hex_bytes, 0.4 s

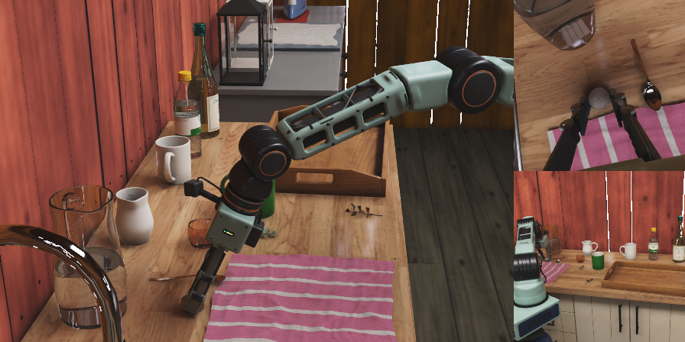R -115 703 1216, -42 91 4, 10 0 99, 37. Camera 732, -1 37 93, 100 2 0

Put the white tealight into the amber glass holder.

8BA9086AF7F3800818BE8
